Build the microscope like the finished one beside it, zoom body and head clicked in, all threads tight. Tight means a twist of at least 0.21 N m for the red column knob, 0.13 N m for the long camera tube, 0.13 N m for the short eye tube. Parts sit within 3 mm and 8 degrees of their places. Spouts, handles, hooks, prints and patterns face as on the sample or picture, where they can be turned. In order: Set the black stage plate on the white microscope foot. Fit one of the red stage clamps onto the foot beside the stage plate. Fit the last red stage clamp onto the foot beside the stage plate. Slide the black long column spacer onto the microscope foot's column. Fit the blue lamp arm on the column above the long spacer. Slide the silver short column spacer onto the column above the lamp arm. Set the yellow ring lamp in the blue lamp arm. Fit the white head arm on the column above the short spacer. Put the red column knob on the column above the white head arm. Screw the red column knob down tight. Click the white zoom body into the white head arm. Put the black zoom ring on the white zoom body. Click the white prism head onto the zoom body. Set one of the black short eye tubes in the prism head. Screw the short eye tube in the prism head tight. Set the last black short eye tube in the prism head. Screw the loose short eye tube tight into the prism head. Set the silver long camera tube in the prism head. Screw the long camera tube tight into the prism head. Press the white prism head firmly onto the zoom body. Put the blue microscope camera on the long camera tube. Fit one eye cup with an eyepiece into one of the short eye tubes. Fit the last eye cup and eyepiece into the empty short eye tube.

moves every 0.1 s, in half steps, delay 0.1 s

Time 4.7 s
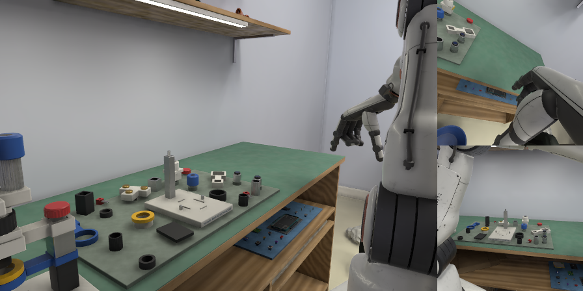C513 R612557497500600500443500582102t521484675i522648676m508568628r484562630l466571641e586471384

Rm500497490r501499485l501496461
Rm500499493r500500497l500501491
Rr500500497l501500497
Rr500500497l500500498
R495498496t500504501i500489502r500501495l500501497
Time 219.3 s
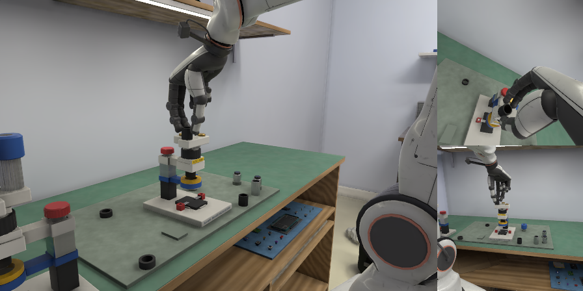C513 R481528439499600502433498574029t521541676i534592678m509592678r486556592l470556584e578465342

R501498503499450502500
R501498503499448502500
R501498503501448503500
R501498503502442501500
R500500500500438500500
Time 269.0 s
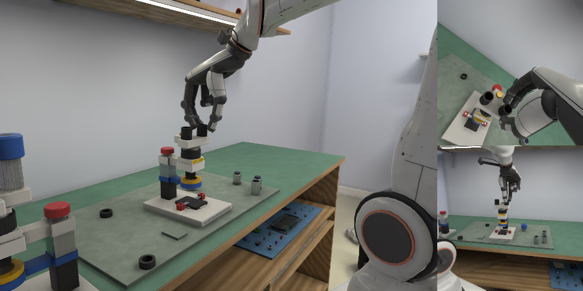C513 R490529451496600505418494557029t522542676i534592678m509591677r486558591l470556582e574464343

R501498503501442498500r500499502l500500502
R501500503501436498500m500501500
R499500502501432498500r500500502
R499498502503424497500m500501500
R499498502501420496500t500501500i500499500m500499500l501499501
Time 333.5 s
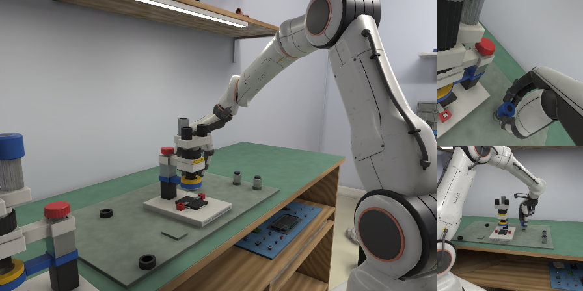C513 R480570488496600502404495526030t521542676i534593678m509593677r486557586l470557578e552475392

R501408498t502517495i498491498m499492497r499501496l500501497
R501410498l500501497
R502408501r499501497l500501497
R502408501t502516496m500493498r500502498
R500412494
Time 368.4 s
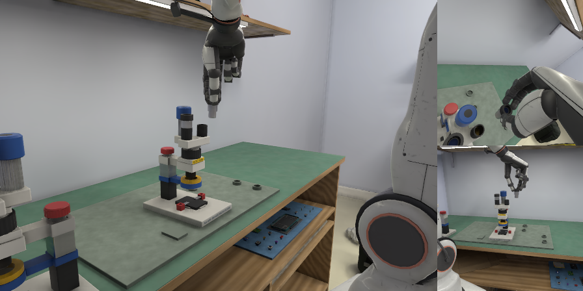C513 R495512461498600509495490599020t522547675i535588677m508588677r486561580l469560572e573464347

R479504458
R488512479
R496516492498500499500
hold
R502504501
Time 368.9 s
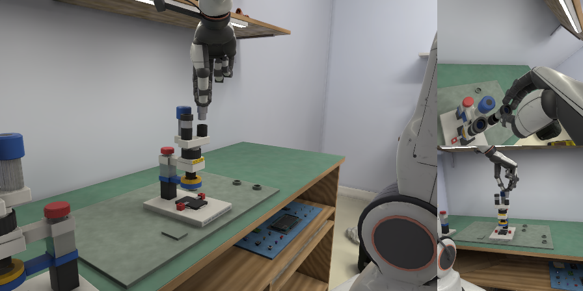C513 R489513451497599510496490599020t522547675i535588677m508588677r486561580l469560572e576464346

hold
hold
R501500496t503534487i496484495
R499504496499500496500
R499506496
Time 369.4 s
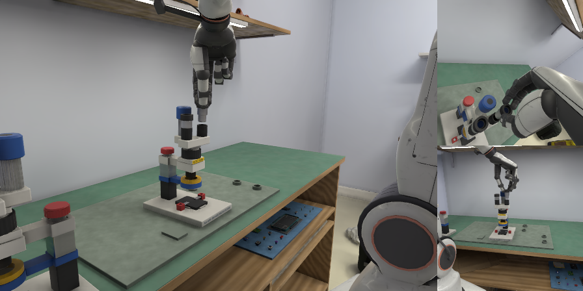C513 R489513451497600509495491599020t522547675i534588677m508588677r486561580l469560572e576464346

R501508498t502533488m499484493
R503510499
R500512500
R500514500
R502516501t502531488i498484495
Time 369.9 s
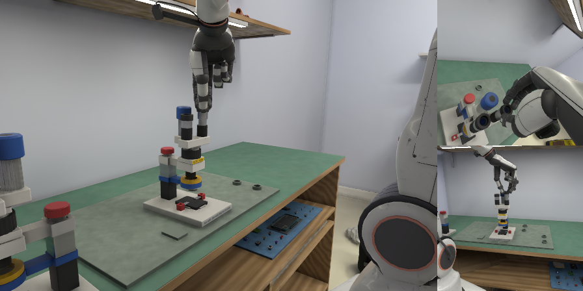C513 R489516450499600509495491599020t522547676i533589678m507588677r486561580l469560572e576464346

R502514501m500485493
R500514500
Rt501530488
R503502499
hold
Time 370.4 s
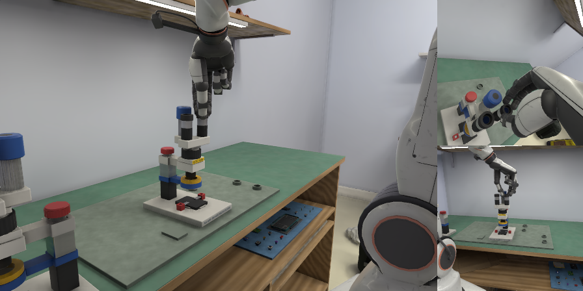C513 R489520450499600509495491599020t521547676i534589678m507588677r486561580l469560572e576464346

hold
Rt501523492i498488496m500488495
Rt500508498i499496499m500496499
Rt500499500i500501500m500501500
Rt500499500i500501500m500501500
Rt500499500i500502500m500502500
Rt500498500i500502500m500502500
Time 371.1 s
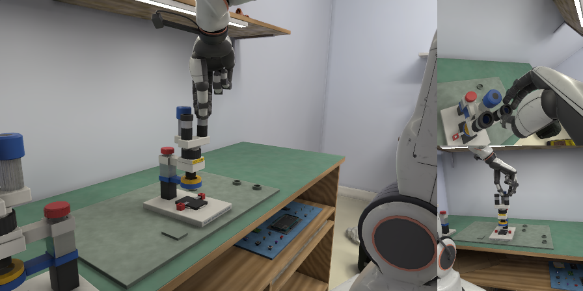C513 R489520450499600509495491599025t521544676i534591678m507590678r486561580l469560572e576464346

Rt500496500i500504500m500504500
hold
Rt500497500i500502500m500501500r500499502l500499502
Rt500498500i500499500m501500500l500498503
Rt500498500i500499500m501501500r500497509l501497508
Rr500498506l501498504
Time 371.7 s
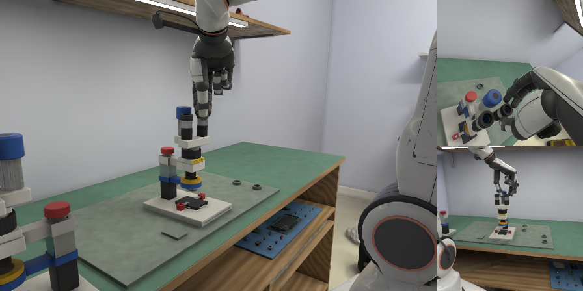C513 R489520450499600509495491599033t521540676i534595678m508593678r486560581l468559574e576464346

Rl502497505
Rt500499501i500501500r500500503l501498504
R500498500
R500494500r500500503
R503488499r500500503l501501502
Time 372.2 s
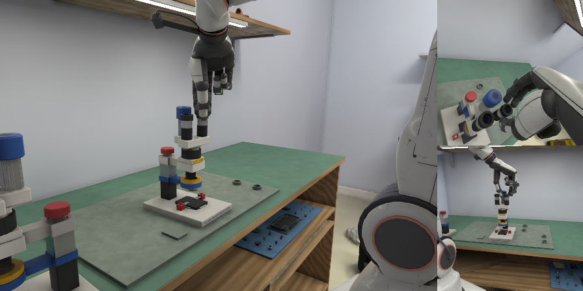C513 R489520450499600509495491599035t521538677i534595678m508595678r486558590l469555582e576464346

R508476496r500500503
R513462492t501497500i500502500m501503500
R526456482t501492500i500508500m501508500
R542458471t500488500i500512500m500512500
R560472458
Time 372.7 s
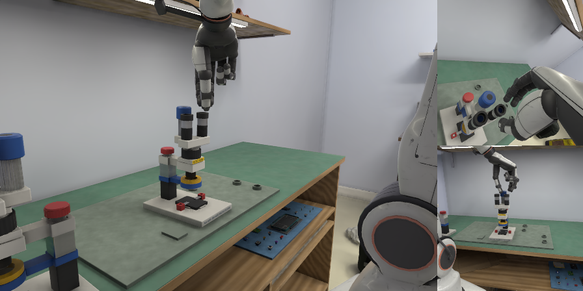C513 R492513448499600509495491599042t521535677i534598678m509598678r486558593l470556584e579465344

R569484448
R566494452
R555500460
R532504477
hold
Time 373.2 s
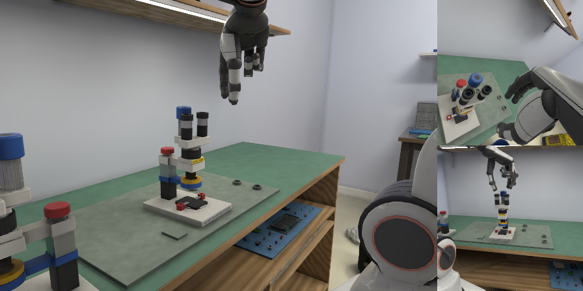C513 R508508436498600510495490599060t521526677i534607678m509607678r486558593l470556584e593470332

R502502501
hold
hold
hold
hold
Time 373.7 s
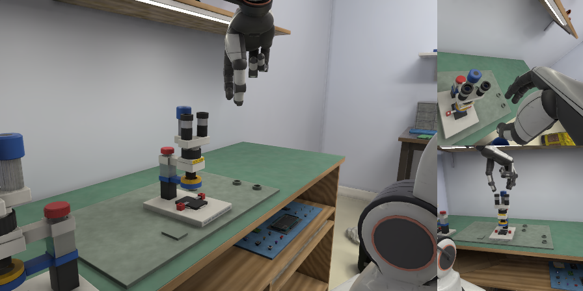C513 R510509435499600509495491599060t521526677i534607678m509607678r486558593l470556584e594470331

hold
hold
hold
hold
hold
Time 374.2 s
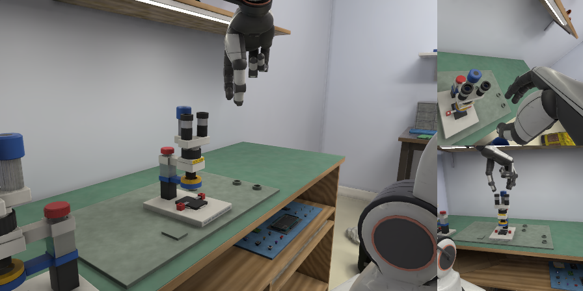C513 R510509435499600509495491599060t521526677i534607678m509607678r486558593l470556584e594470331

done
